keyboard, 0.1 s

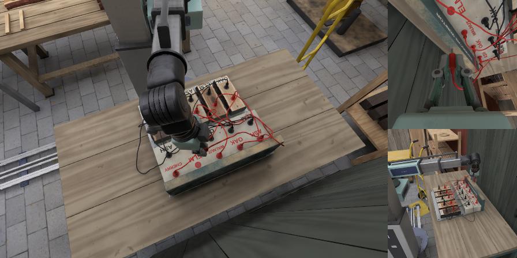R 17 524 174, 32 95 -5, 16 0 99, 12. Base. Camera 1606, -1 91 41, 100 1 0

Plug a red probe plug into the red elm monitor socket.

> a3 f19 w1 k1 e3 l3 x12
